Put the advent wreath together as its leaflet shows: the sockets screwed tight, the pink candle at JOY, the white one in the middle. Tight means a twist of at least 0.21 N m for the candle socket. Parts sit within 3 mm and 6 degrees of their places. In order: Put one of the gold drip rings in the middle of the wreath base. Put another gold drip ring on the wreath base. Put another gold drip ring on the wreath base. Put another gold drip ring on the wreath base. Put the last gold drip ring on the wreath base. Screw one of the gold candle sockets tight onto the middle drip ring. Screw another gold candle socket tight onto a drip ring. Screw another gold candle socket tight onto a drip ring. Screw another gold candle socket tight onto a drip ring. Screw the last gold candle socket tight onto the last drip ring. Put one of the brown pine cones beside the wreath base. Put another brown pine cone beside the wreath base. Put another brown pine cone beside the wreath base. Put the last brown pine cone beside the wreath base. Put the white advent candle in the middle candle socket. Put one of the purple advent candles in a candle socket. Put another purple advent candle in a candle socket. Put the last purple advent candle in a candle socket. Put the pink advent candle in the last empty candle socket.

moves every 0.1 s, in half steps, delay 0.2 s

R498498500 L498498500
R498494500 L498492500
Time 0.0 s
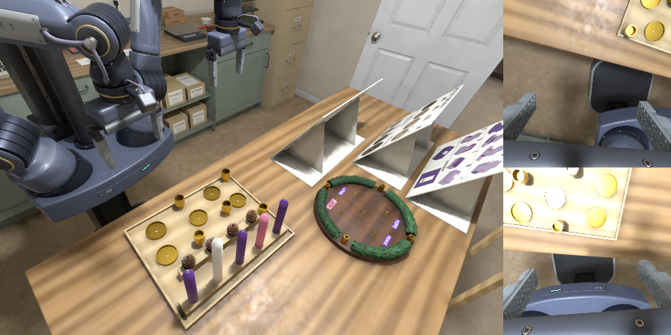C544 R445593353500600500443500418110e368524346 L488584430500600500443500418110e427526479

R496480501e500482500 L498480500e500482500
R496462501e498464500 L496464501e498464500
R498450500e498454500 L496452501e500454500
R498450500e500456500 L496448501e500456500
R498454500e500458500 L498454500e502458500
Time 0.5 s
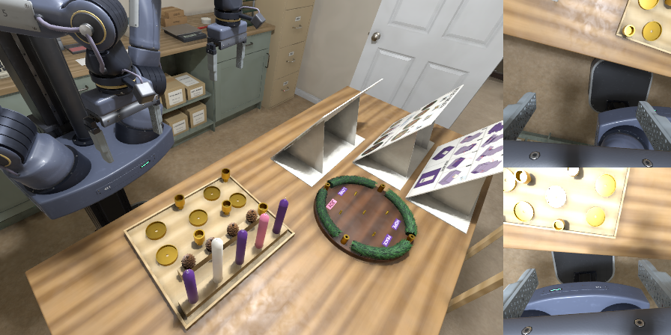C544 R445587353500600500443500418110e368520346 L488579430500600500443500418110e427523479

R498466500e500458500 L498466500e500458500
Re502474500 Le500474500
hold
hold
hold
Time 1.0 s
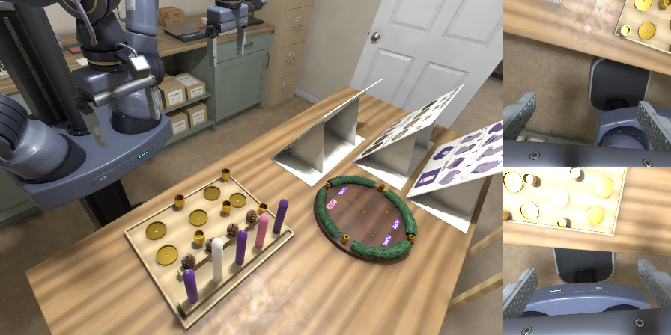C544 R445579353500600500443500418110e368510346 L488571430500600500443500418110e427512479

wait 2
B499501497
B497504491
L496498501 B494507485
B492511479
R497498503 B490513472
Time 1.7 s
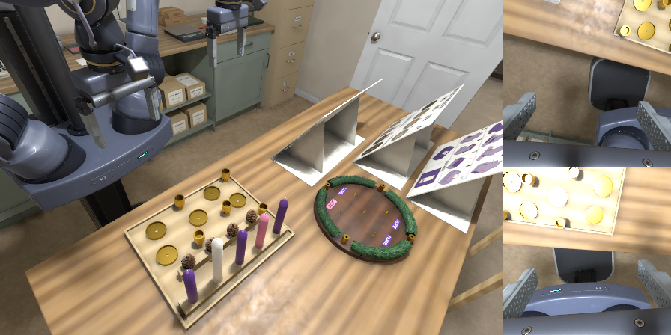C544 R444579353500600500442500419110e367510347 L488571429500600500442500418110e428512479

B488516466
B485519460
B483522455
B482524450
B480527444
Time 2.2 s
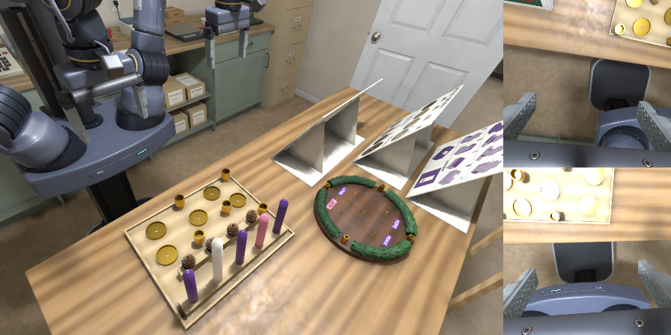C544 R436579355500600500433500426110e359510359 L488571426500600500433500425110e434512483

B479529440
B477532434
B476534432
B474536428
B473538423
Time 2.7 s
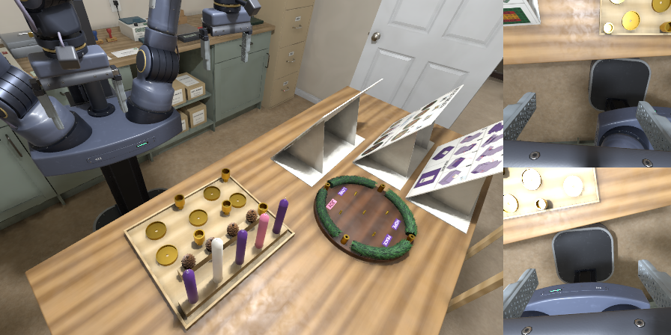C544 R422579363500600500419500441110e347510382 L488571421500600500419500441110e447512488

B473538421
B472540417
B472540418
B471542415
B471542415
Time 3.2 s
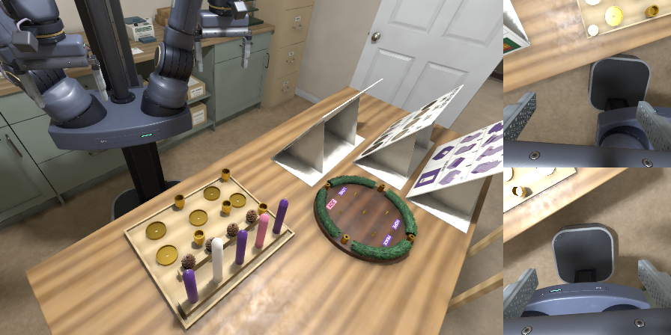C544 R406579377500600500406500467110e340510416 L486571414500600500406500467110e465512490

B470542414
B470543413
B471542414
B471542415
B471541416
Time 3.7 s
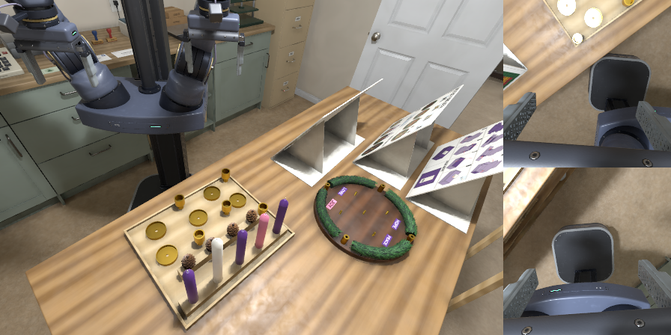C544 R394579397500600500400500498110e343510456 L481571408500600501400500498110e486512485

B471542416
B473539421
B473538422
B474536427
B475535429
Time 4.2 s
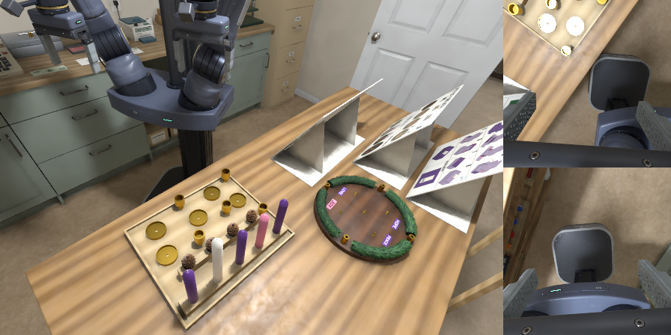C544 R389579419500600500404500529110e359510491 L475571403500600500404500529110e503512475

B477532434
B478530438
B479529441
B481526446
B483522453
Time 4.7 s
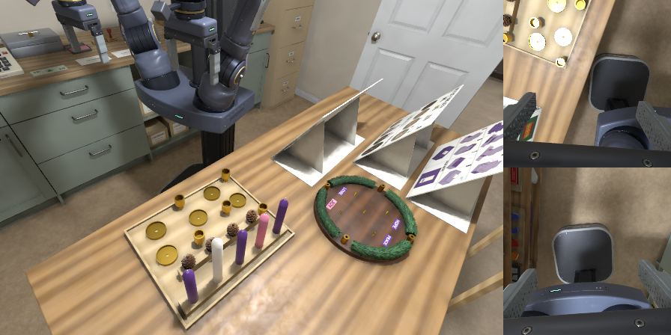C544 R390579438500600500415500552110e379510515 L469571400500600500415500552110e515512463

B485519459
B487517465
B489515470
B491511476
B494508482
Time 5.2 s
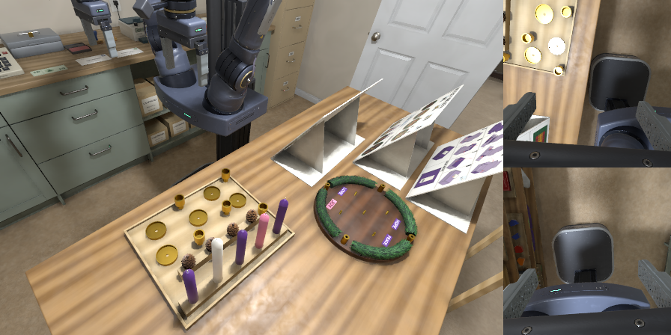C544 R393579451500600500425500566110e395510528 L465571400500600500425500566110e521512454

B496505489
hold
hold
hold
L511528485500494500460
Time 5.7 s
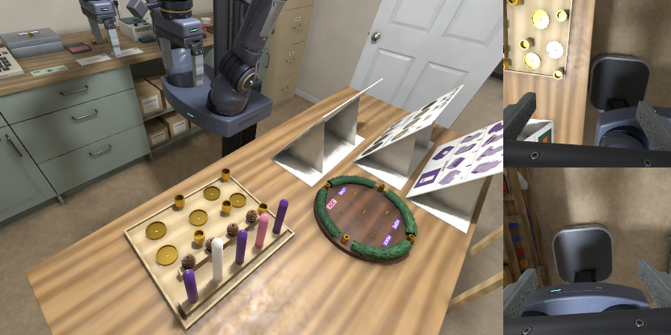C544 R395579454500600500429500570110e401510532 L463571399500600500429500570110e522512451

L523560468500490500460
L531580458500486500460
L532584453498484500460
L534588451498484500500
L534586451498484500500
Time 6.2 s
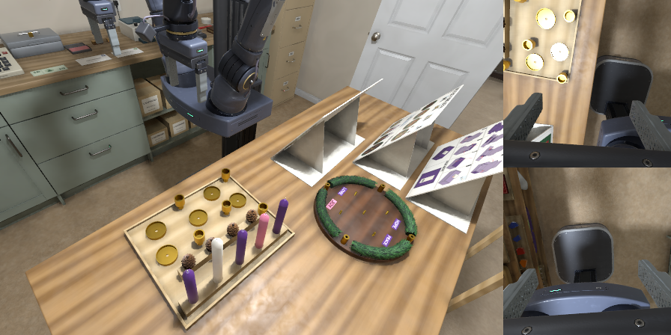C544 R395579454500600500429500570110e401510532 L467581393500600501424500565089e520512449

L534586451500484500500
L534586453500484500500
L537588455498484500500
L538586460498484500500
L547588471498484500500
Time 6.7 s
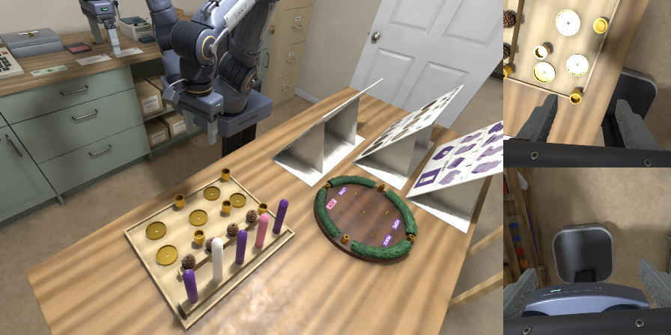C544 R395579454500600500429500570110e401510532 L476605380500600501415500553063e513513439

L551586482498484500500
L560586492498482500500
L564582502498484500500
L566582509498484500500
L562578510498484500500
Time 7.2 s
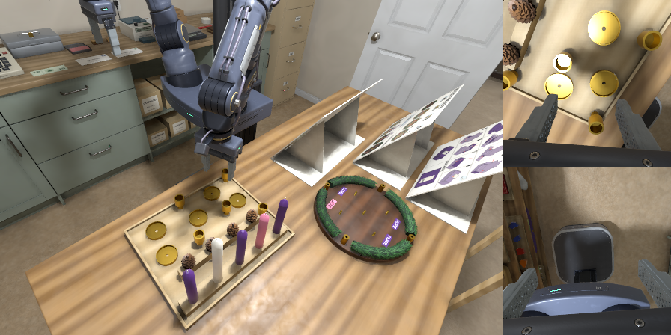C544 R395579454500600500429500570110e401510532 L488629372500600500408500540063e508517427

L541566509500488498500
L520552508500492498500
L507528504500494500500
hold
hold
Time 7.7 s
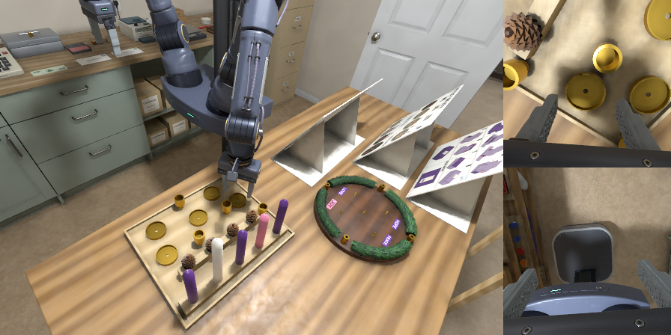C544 R395579454500600500429500570110e401510532 L501649374500600500404500529063e508524416

L500498502
hold
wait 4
L499496504
hold
hold
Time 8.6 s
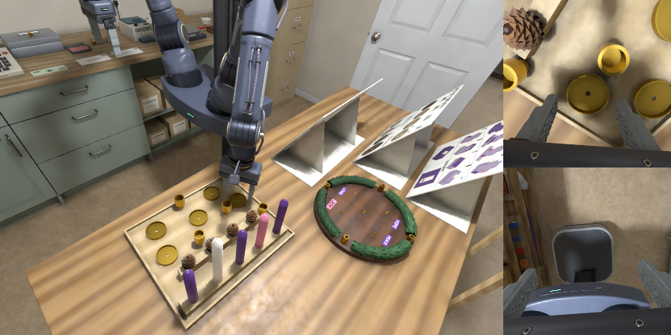C544 R395579454500600500429500570110e401510532 L502650374500600500404500527063e508524415

hold
L500516502
L498534500498500500500
L498538500
L500530502
L500516502
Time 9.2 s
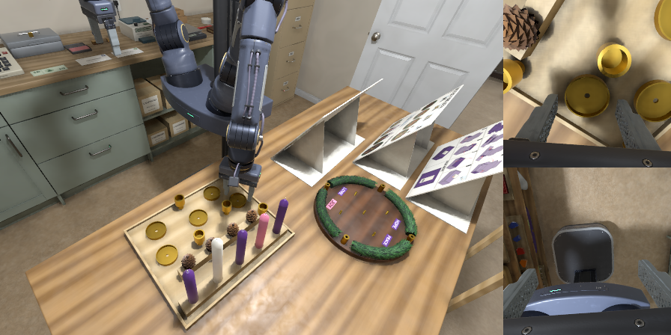C544 R395579454500600500429500570110e401510532 L501653374500600500404500527063e507526412

hold
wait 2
L501498504500500500460
L501498504500500500460
L500498502500500500460
hold
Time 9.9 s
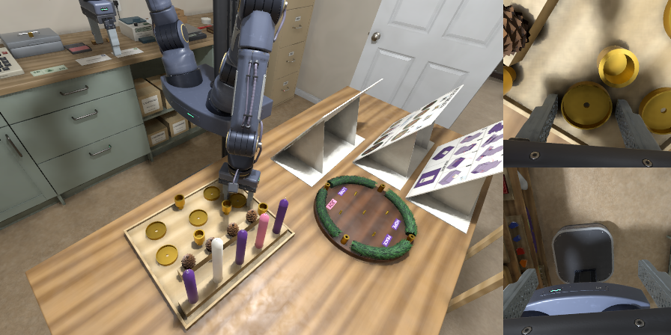C544 R395579454500600500429500570110e401510532 L501658374500600500404500527063e507529409

L500498502500500500460
L500498502500500500490
L500498502500500500490
L500498502500500500490
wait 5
L499490504
L501476504
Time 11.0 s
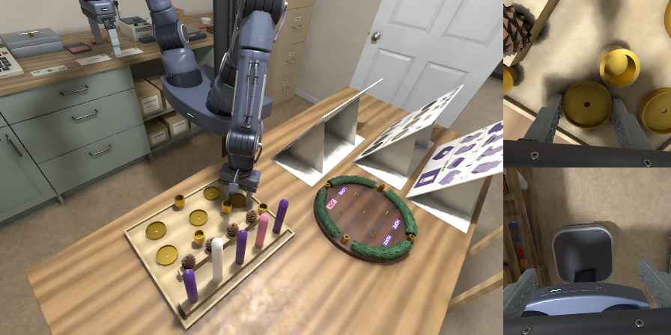C544 R395579454500600500429500570110e401510532 L501658374500600500404500527053e507529409

L515444501
L533420499500498500500
L563434498500496500500
L589464494500496498500
L603488493500496500500
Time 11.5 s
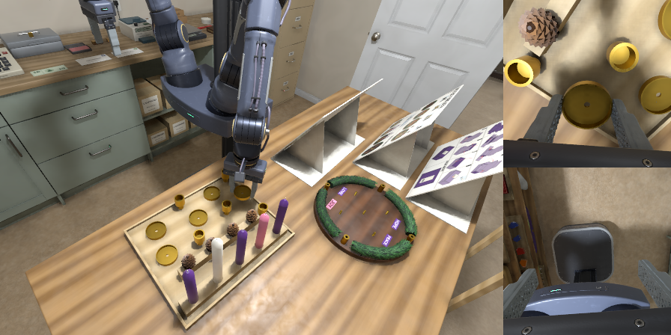C544 R395579454500600500429500570110e401510532 L506645374500600500403500526053e509523417

L607494492500496500500
L609498491
L609498491500498498500
L609498491500496498500
L609498493
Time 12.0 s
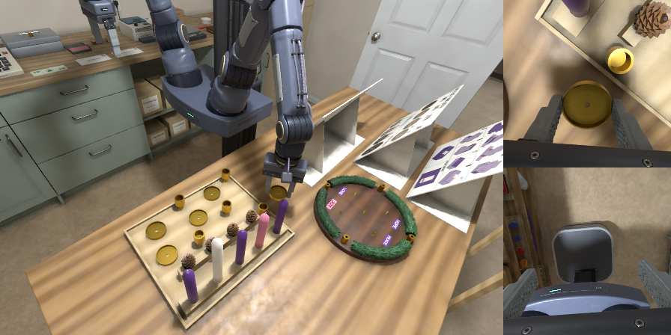C544 R395579454500600500429500570110e401510532 L534643371500600500403500523053e517523419

L609498493498496500500
L607498492
L609496493500496498500
L605496494500496498500
L609498493
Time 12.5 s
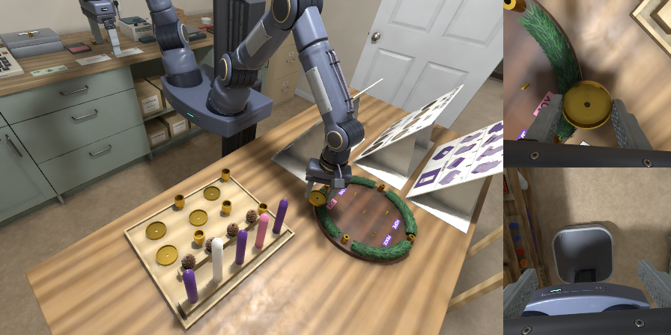C544 R395579454500600500429500570110e401510532 L563643369499600500402499520053e527530415

L609498491500496500500
L609498491
L599502493498498499500
L573516495498498499500
L541528499
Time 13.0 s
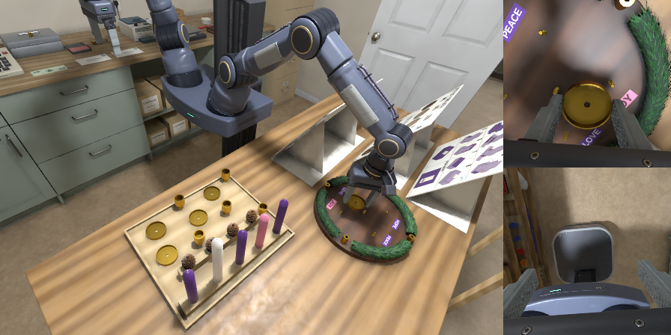C544 R395579454500600500429500570110e401510532 L592643366499600500402499517053e539543410

L516522500500498498500
L504506501
hold
hold
hold
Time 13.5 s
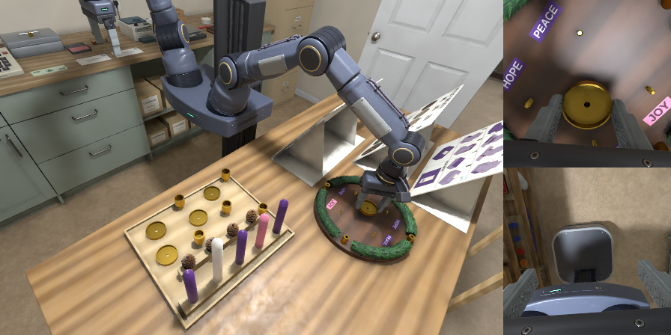C544 R395579454500600500429500570110e401510532 L600647365500600500401500516053e545552409

L499506504500500502500
L499514504
L499512504
hold
hold
L499498502
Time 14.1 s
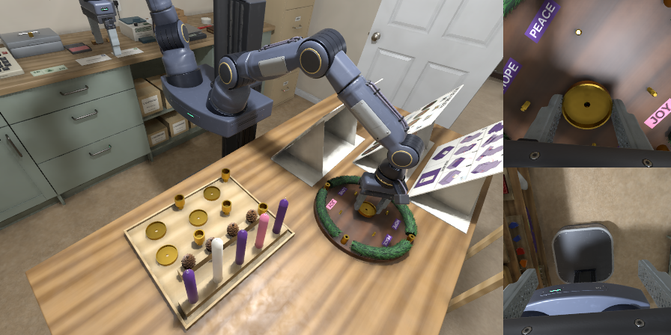C544 R395579454500600500429500570110e401510532 L600650366500600500401500516053e546553408

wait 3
L500504502
L500508502
L499506502
hold
hold
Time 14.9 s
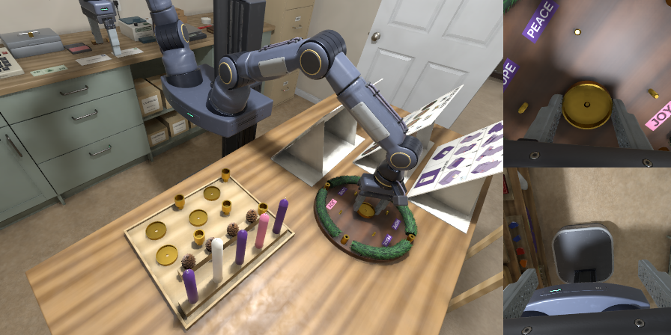C544 R395579454500600500429500570110e401510532 L599651366499600500401499516053e546554408

hold
L500510502
L500520502
L501518504
hold
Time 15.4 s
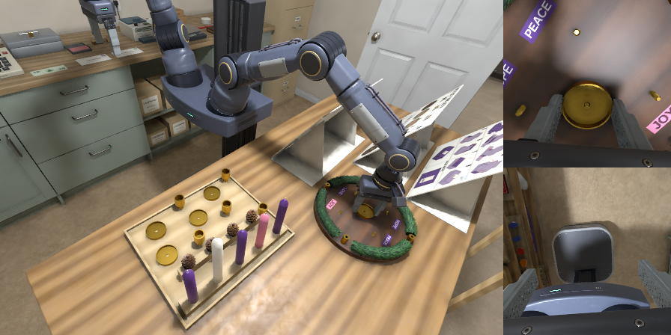C544 R395579454500600500429500570110e401510532 L599653366499600500401499516053e546554408

hold
hold
L499498502500500500510
hold
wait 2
L500498502
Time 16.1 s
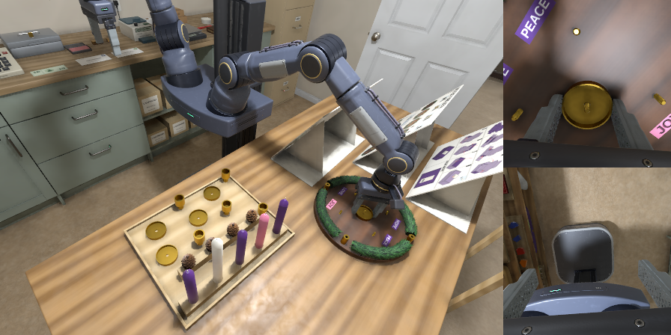C544 R395579454500600500429500570110e401510532 L599655366500600500401500516054e547556407

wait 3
L499490502
L497476503500504498500
L487444507498522499500
L473422515494540501500
L443434530495548503500
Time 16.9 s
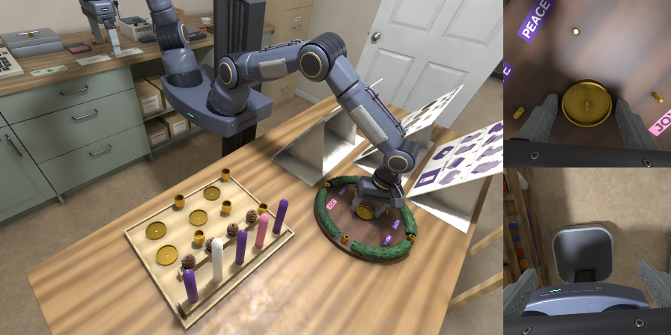C544 R395579454500600500429500570110e401510532 L599653366500600500401500517063e546554408

L417466542497550503500
L402490547497548503500
L404498547497542503500
L401502543497542503500
L398502538497542503500
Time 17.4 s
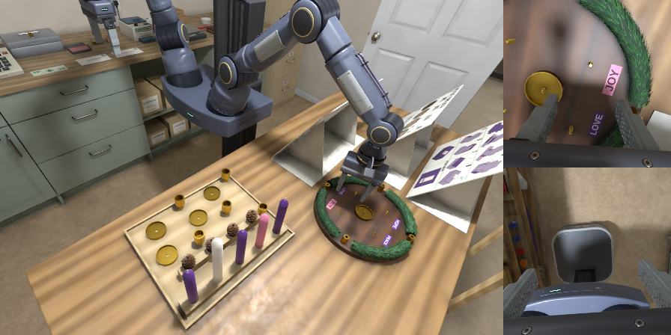C544 R395579454500600500429500570110e401510532 L583641373498600496417500555063e538535418

L396502530497542505500
L390502523497544505500
L390504513497544505500
L391504507499544504500
L389502501499542506500
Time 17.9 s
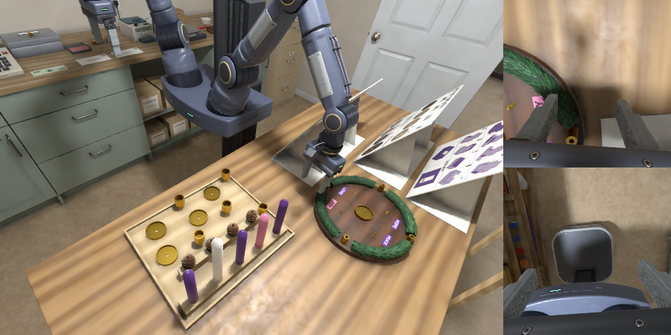C544 R395579454500600500429500570110e401510532 L555642382493600494444501583063e529524427

L389502499499542506500
L391502499499542504500
L393502498499542504500
L389502499499542506500
L389502499499542506500
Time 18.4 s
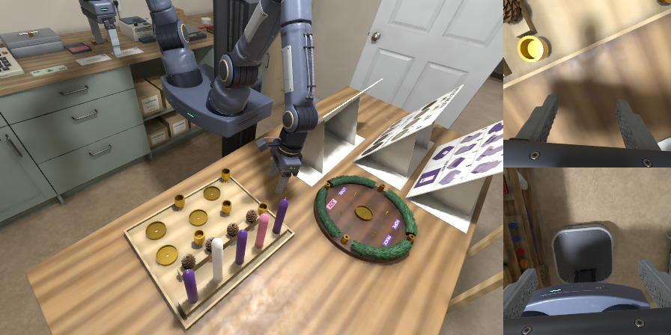C544 R395579454500600500429500570110e401510532 L526643382487599497481500598063e524521428

L391502499499542504500
L393502498501542504500
L393504500501540506500
L399506499501540506500
L426518501501536504500
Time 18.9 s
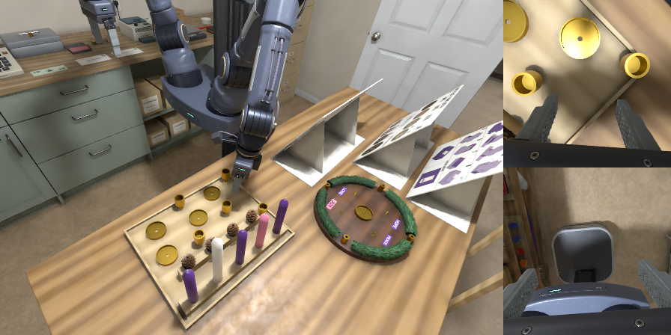C544 R395579454500600500429500570110e401510532 L497644381483599503520500598063e520522422

L459528501501528504500
L484522504
L497508503
L500498502498500500500
hold
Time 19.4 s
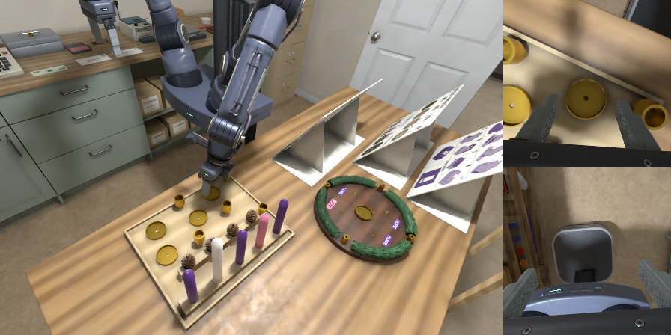C544 R395579454500600500429500570110e401510532 L480649380482598510546500589063e517528413

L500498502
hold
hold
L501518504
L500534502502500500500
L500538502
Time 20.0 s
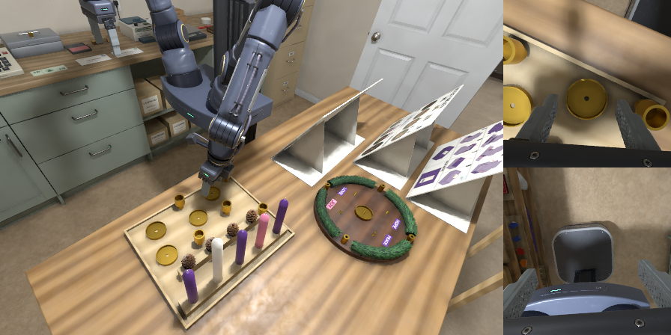C544 R395579454500600500429500570110e401510532 L480649380482598509546500589063e517528413

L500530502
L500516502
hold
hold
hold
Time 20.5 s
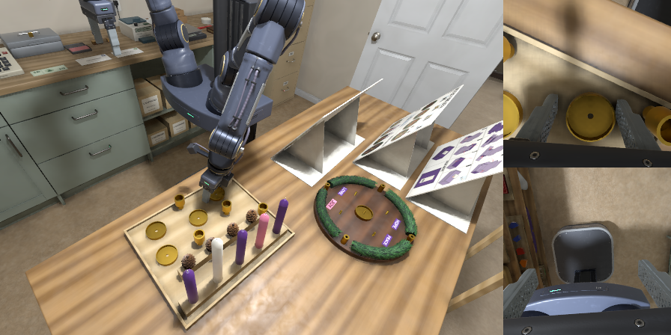C544 R395579454500600500429500570110e401510532 L481657380482598510546499589063e517533407

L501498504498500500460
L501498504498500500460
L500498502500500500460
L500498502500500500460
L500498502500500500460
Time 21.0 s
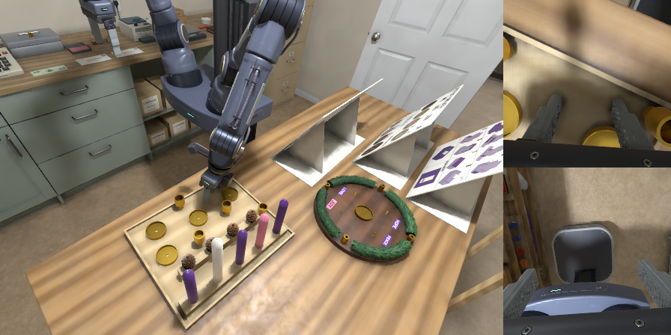C544 R395579454500600500429500570110e401510532 L481657380482598510546500589047e517533407

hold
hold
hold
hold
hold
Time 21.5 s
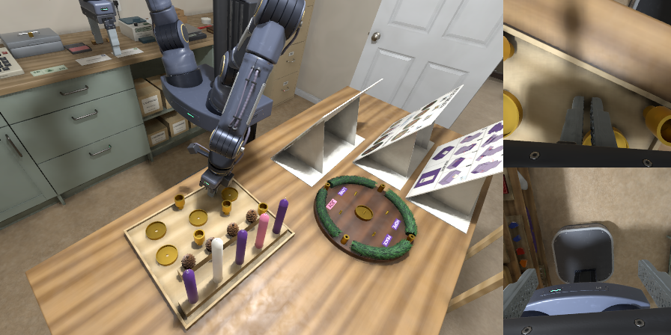C544 R395579454500600500429500570110e401510532 L481657380482598510546500589000e517533407

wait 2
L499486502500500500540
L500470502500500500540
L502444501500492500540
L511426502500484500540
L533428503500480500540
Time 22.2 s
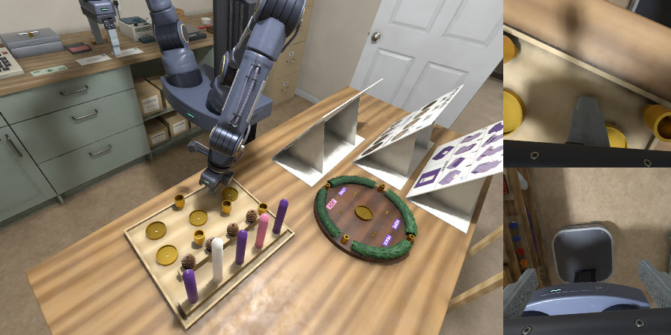C544 R395579454500600500429500570110e401510532 L481654380482598510546499589000e517531409

L556450503500478500538
L564490502500476500500
L556526501500476500500
L533544501500480500500
L513540501500488500500
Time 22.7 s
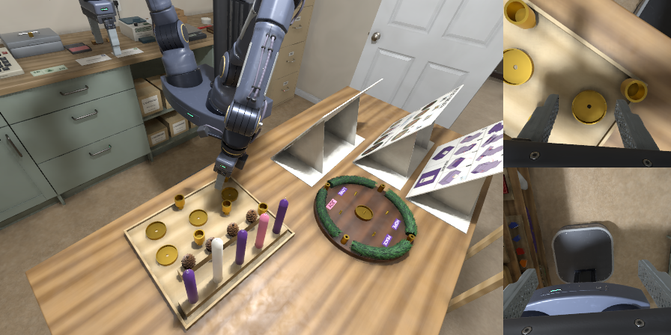C544 R395579455500600500429500570110e401510532 L491641380480598506529500596063e520522422

L500522502500494500500
hold
hold
hold
hold
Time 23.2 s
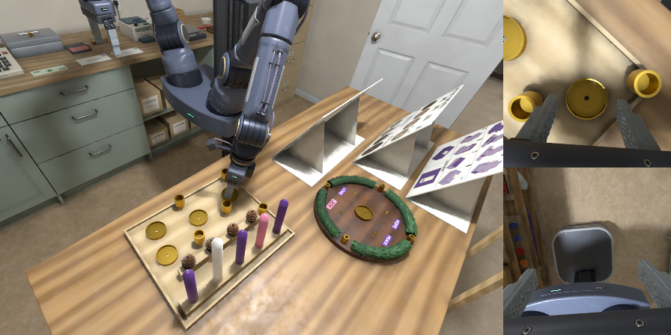C544 R395579454500600500429500570110e401510532 L495649380479598505519499598063e521526418

L500516502
L500534502
L501538504498500500500
L500528502
L499516504
hold
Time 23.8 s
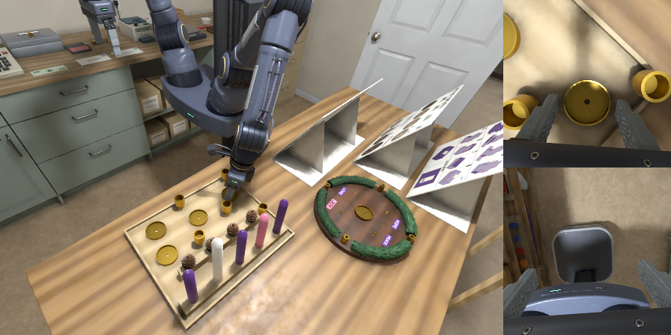C544 R395579454500600500429500570110e401510532 L495655380479598504519500598063e522529414

hold
L500498502
L500498502500500500460
L500498502500500500460
L500498502500500500460
L500498502500500500460
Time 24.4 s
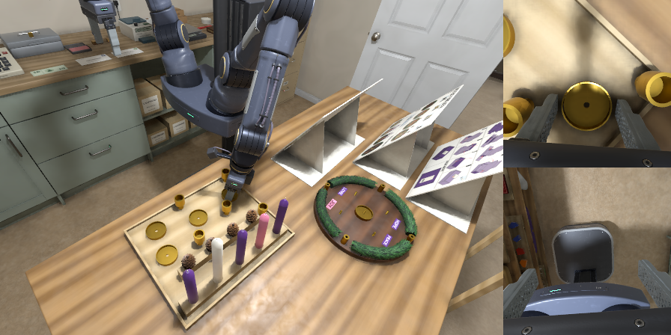C544 R395579454500600500429500570110e401510532 L495657380479598504519500598063e522531412

L500498502500500500490
L500498502500500500490
L500498502500500500490
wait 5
L499490502
L502476501500496500500
L514444497500468500500
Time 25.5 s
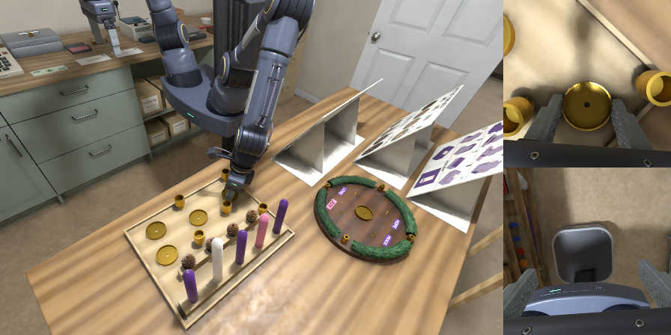C544 R395579454500600500429500570110e401510532 L495657380479598504519500598053e522531412

L531420491500440500500
L562434484500426500500
L591462475500424500500
L603486468500430500500
L607496467500434500500
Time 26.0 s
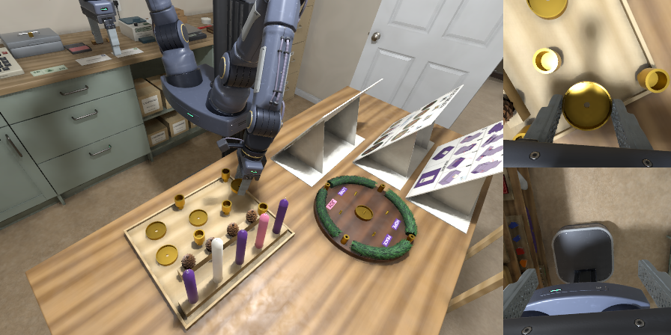C544 R395579455500600500429500570110e401510532 L504643377480598495475500597053e521522424

L610498468500434500500
L610498470500434500500
L608498471500436498500
L610498470498436499500
L608498471498436500500
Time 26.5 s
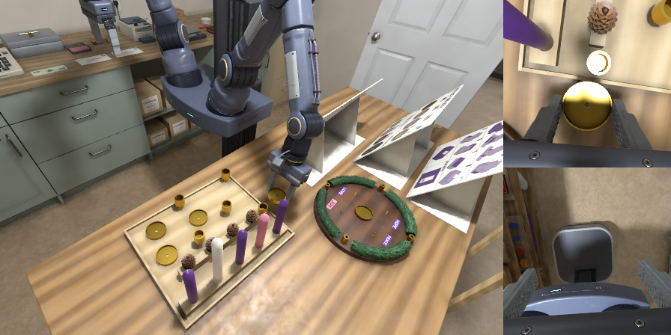C544 R395579454500600500429500570110e401510532 L533642368486598485423499564053e525523424

L609498473500436500500
L609498475500436500500e521528477
L610498477500436498500e523530476
L611498484500434498500e521532475
L610498495500434500500e518534473
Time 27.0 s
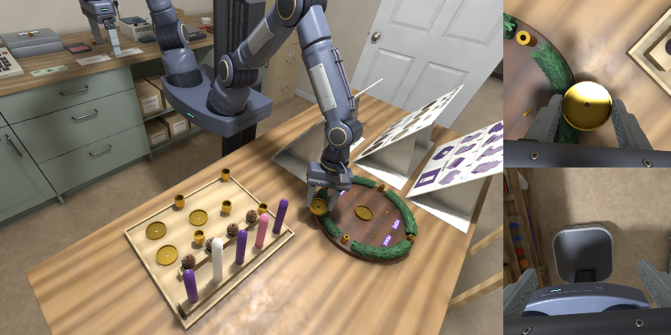C544 R395579454500600500429500570110e401510532 L563643360497598480400499510053e529530418

L610498505498434500500
L612496513498434499500
L614496521500434498500
L613498527500434500500
L609500528500436500500
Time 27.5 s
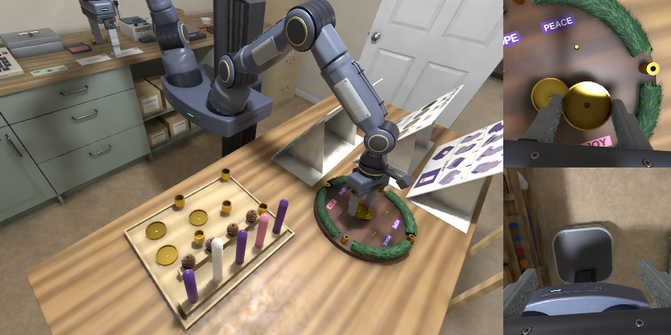C544 R395579454500600500429500570110e401510532 L592642360510598482413500450053e535539411

L603502527500438500500
L575514522500446498500
L542528515500456498500
L518522506500474498500
hold
